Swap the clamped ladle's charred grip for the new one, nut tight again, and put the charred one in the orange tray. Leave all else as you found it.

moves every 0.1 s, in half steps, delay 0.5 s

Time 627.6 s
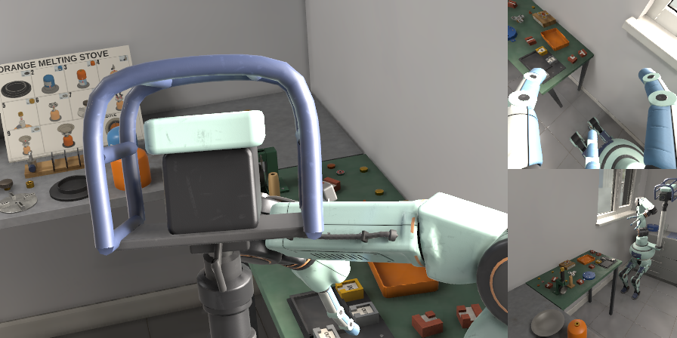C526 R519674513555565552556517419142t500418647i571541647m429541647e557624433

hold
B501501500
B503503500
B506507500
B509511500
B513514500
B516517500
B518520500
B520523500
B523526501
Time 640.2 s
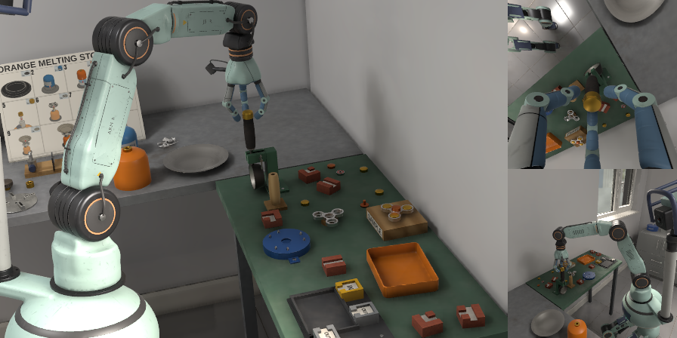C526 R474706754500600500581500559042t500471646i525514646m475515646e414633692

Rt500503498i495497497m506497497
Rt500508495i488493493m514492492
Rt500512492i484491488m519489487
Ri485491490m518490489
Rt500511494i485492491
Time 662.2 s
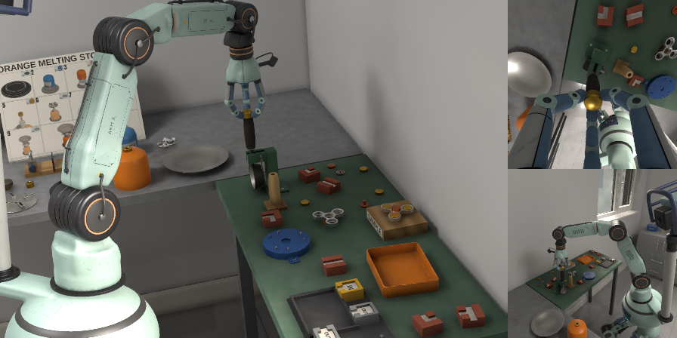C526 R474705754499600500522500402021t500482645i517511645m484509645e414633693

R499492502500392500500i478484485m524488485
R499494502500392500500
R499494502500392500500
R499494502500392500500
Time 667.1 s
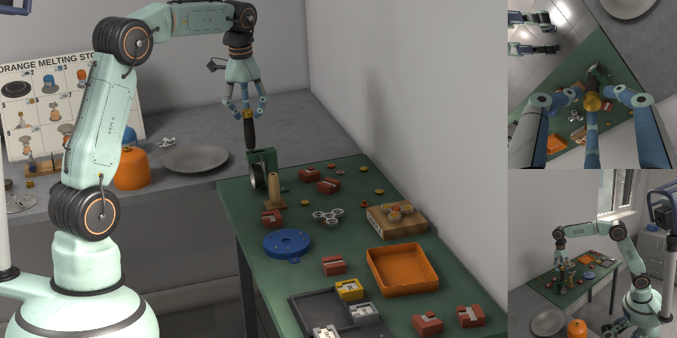C526 R474705754500600500590500544038t500473647i524514647m477513646e414633692

R500500500500612500500
R500500500500612500500
R500500500501610498500
R500500500501610498500
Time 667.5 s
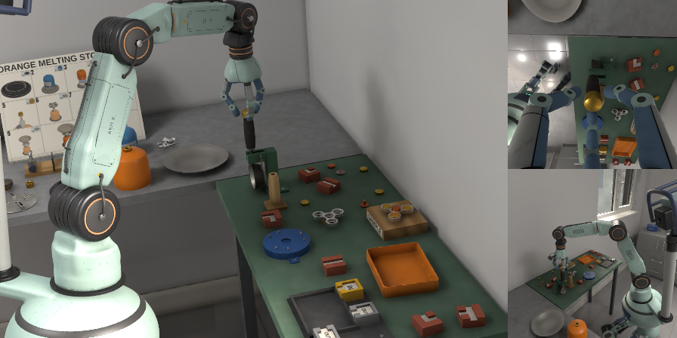C526 R474705754500600500593500463038t500473647i524514647m477513646e414633692

R500500500500608500500t500507500i494497500m505498501
R500500500500588500500t500513500i489494500m510495501
R500500500500560500500i489494500m510494500
R500498500500530500500t500504498i495497497m505497497
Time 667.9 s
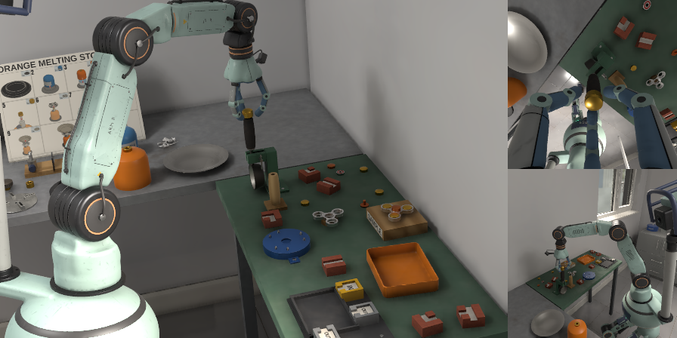C526 R474705754499600500534500406038t500473647i524514647m477513646e414633692

Rt500510494i485492491m512493492
Rt500516490i478488485m518489487
R498498499500498500500t500514493i481490489m515491491
R498494499500484500500t500514493i481490489
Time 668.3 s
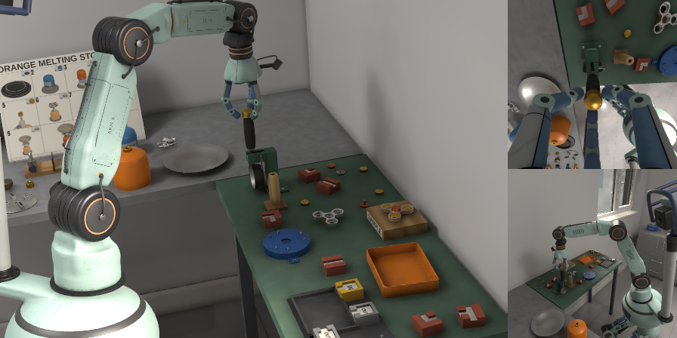C526 R474705754500600500460500409028t500479647i520512647m480512647e414633692

R498490499500466500500
R498490499500434500500t500516492i479488488m518491490
R498492499500406500500t500518490i477486485m520489487
R498492499500394500500t500520489i475484483m523488485
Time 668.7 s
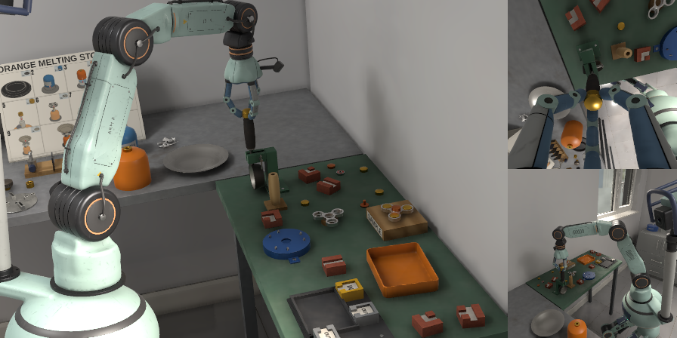C526 R474705754500600500448500415021t500482646i518510647m484509646e414633692

R500492500500392500500
R500492500500394500500
R500492500502392501500
R499492502502394501500
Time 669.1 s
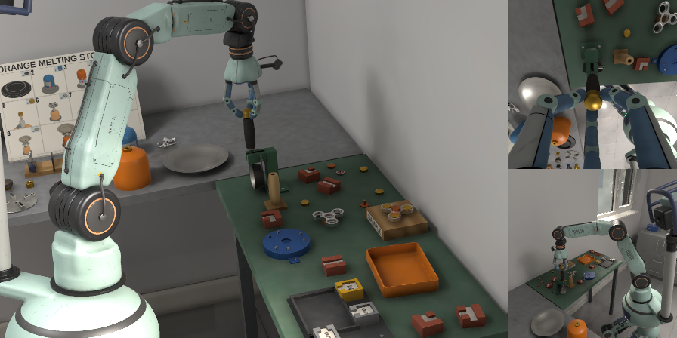C526 R474705754500600500473500404021t500482646i517511646m484509646e414633692

R499492502500394500500
R499492502500392500500
R499492502500392500500
R499492502500392500500
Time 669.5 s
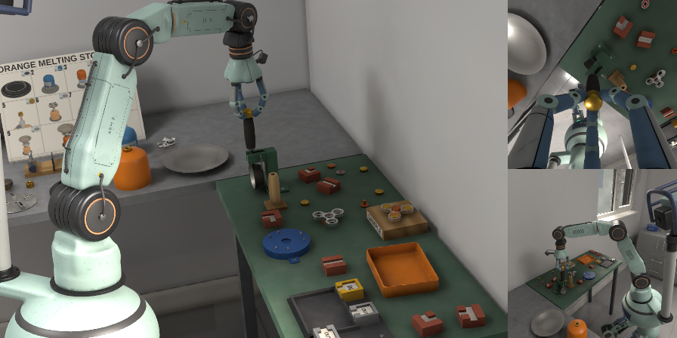C526 R474705754500600500559500420021t500483646i517511646m484509646e414633692

R499492502500392500500i477483483m524489485
R499492502500394500500
R499492504500394500500
R499492504500394500500
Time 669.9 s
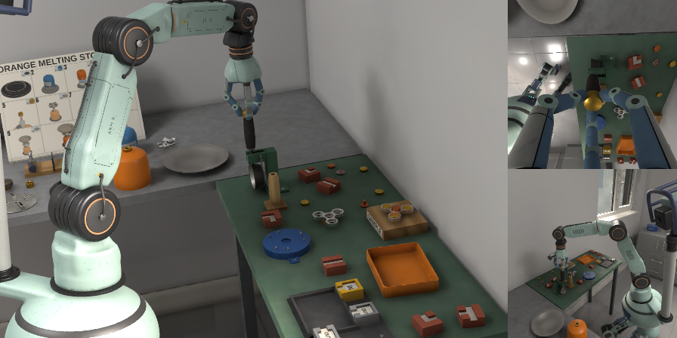C526 R474705754500600500597500477021t500482646i516511646m483509646e414633692

R497492503502392501500
R497492503502392501500m524490486
R497492503500390500500
R497492503500392500500
